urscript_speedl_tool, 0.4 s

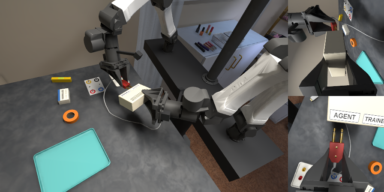R -26 462 451, 18 93 -33, -66 -13 -74, 29. L 59 438 369, -93 22 31, 14 96 -24, 40. Camera 601, 10 76 64, 99 -13 0

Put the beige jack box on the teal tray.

speedl(in_tool([0.013, -0.005, 0.000, 0.04, 0.19, -0.02]), a=5) # right
rq_move(172) # right
speedl(in_tool([0.000, 0.000, 0.000, 0.00, 0.00, 0.00]), a=5) # left
rq_move(136) # left
